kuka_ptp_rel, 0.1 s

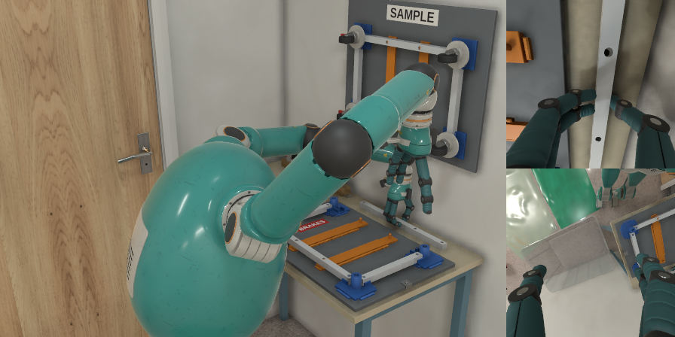R joints -4 140 51 101 139 -95 -46, 366 -243 1191, 0 0 -100, 0 100 0, 126, tips 0 -75 146, 12 74 147, -12 74 147. L joints 86 51 -69 59 -93 83 46, 608 285 817, -4 -1 -100, 94 35 -4, 15, tips 0 33 145, 12 1 140, -12 0 139. Torso joints 445. Base. Camera -162 -1238 1691, 18 91 -38, 98 -20 -3

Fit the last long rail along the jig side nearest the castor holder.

L: PTP_REL {A1 0.06, A2 -0.12, A3 -0.01, A4 -0.15, A5 0.00, A6 0.03, A7 -0.02}
L: GRIP(0.0)
L: SET_thumb({thumb_x 0.0, thumb_y -7.7, thumb_z -3.9})
L: SET_index({index_x 0.0, index_y 8.1, index_z -2.0})
L: SET_middle({middle_x 0.0, middle_y 7.2, middle_z -0.6})
